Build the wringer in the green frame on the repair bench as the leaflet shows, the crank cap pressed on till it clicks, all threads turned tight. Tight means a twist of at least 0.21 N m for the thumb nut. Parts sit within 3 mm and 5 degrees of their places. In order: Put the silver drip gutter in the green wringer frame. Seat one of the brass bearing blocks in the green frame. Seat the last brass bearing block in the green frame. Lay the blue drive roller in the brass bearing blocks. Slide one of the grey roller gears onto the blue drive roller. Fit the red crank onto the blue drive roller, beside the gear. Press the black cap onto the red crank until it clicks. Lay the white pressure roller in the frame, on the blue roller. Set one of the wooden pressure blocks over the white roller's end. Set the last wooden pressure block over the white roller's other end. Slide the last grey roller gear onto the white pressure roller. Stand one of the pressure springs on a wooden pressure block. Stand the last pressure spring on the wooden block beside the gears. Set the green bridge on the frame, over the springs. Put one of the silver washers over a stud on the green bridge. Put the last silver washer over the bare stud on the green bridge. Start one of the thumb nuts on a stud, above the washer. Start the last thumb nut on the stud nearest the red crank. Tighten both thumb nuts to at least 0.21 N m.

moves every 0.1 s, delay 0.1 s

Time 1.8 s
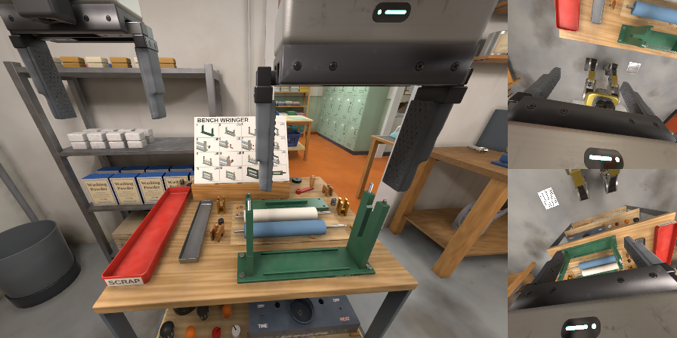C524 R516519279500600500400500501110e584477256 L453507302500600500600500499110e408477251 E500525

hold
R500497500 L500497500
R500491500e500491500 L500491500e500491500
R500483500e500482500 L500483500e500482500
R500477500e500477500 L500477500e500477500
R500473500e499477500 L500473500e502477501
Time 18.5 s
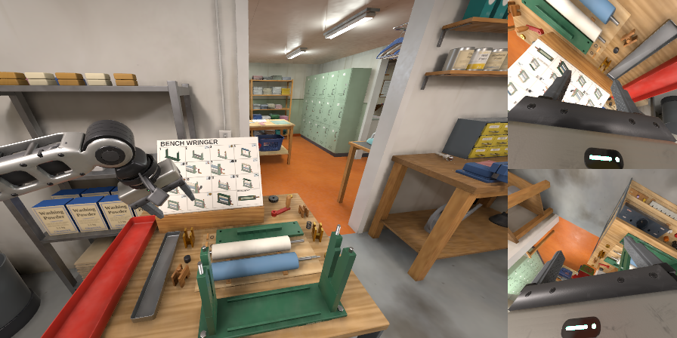C524 R601553271514587547430542442110e623537187 L447570335514590541425536444074e380534275 E517525

R501501498499500500500 L483526498487455485500
L484525498487455486500
L484524498488455488500
L484524498488454489500
L484525498488454490500
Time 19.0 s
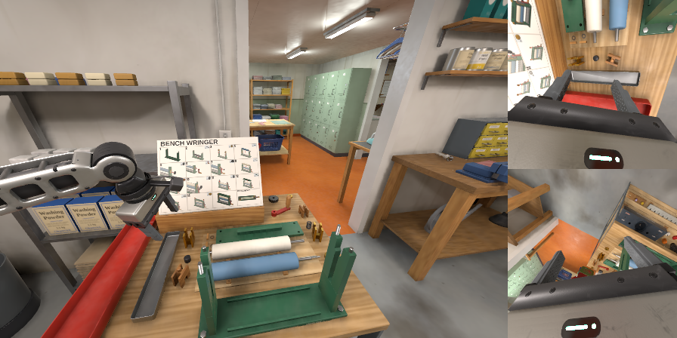C524 R602554270514588546430542442110e623537186 L439583334509596528503527404074e379536273 E517525

L484526497489453492500
L484526498489453493500
L484527498490453494500
Re500501500 L484528498490452496500e502499503
L484530498491452498500
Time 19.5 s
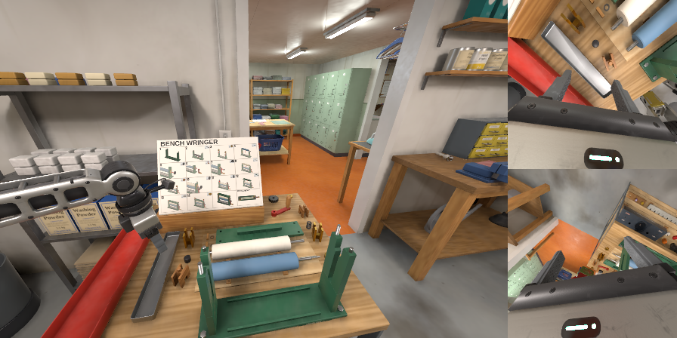C524 R602554270514588546430542442110e623537186 L431596333505599514573506432074e379538273 E517525

L486531498492454499500
L489533497493459500500
L494530498494466500500
L498523499496478500500
L499515499498488500500
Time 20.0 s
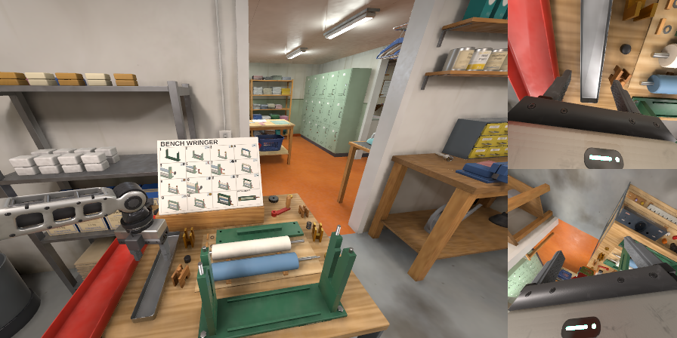C525 R602554270514588546430542442110e623537186 L424615332500600501600500509074e381539278 E517525

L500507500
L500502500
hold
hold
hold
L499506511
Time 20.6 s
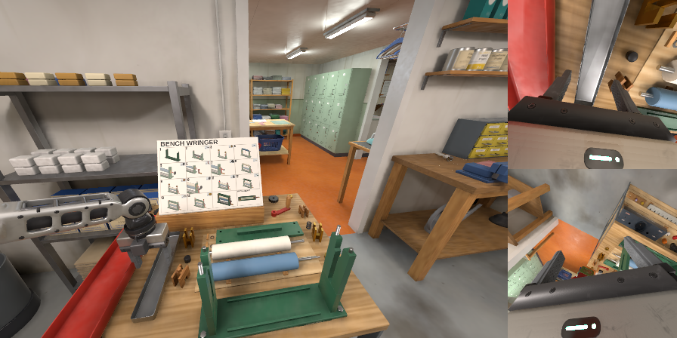C524 R602554270514588546430542442110e623537186 L424617332500600500599500515074e382540278 E517525

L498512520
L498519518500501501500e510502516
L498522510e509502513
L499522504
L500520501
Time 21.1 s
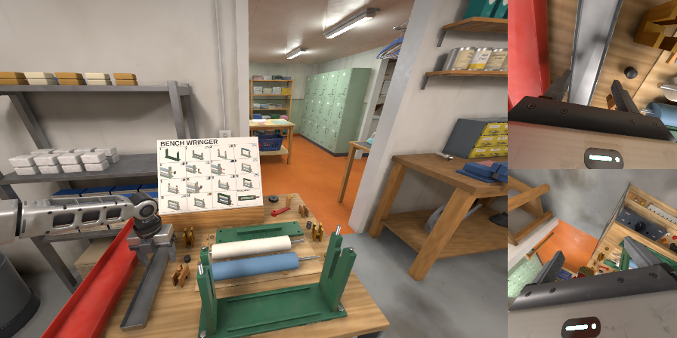C524 R602554270514588546430542442110e623537186 L423627339500600500599500514074e386541285 E517525

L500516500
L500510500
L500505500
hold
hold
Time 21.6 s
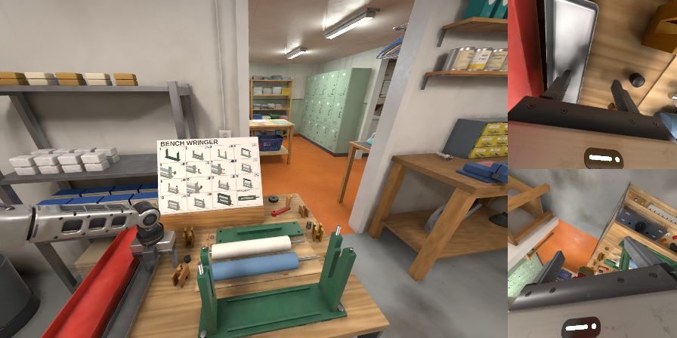C524 R602554270514588546430542442110e623537186 L423632339500600500599500514074e387543287 E517525

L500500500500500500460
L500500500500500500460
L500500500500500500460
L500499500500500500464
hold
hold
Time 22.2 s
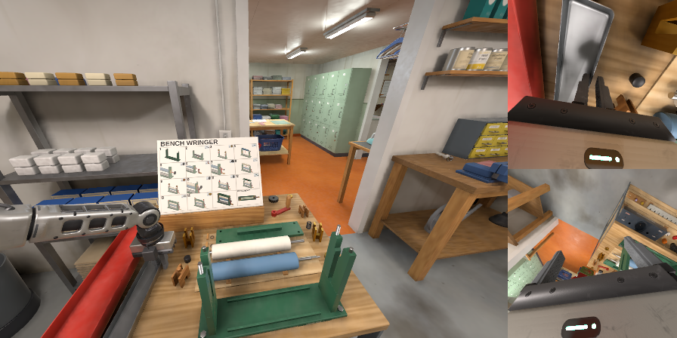C525 R602554270514588546430542442110e623537186 L423632339500600500599500514003e387543286 E517525

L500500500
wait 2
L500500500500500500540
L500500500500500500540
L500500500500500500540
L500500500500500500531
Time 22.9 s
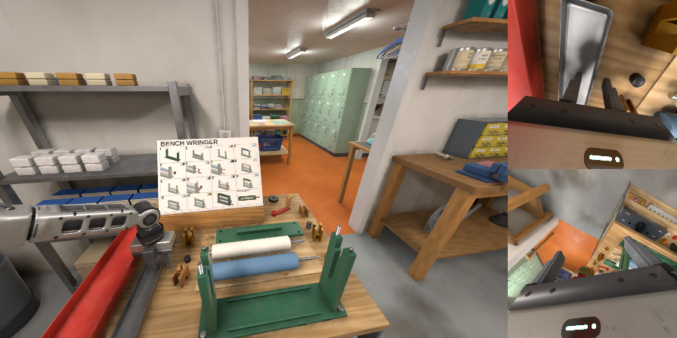C524 R602554270514588546430542442110e623537186 L423632339500600500599500514043e387543286 E517525

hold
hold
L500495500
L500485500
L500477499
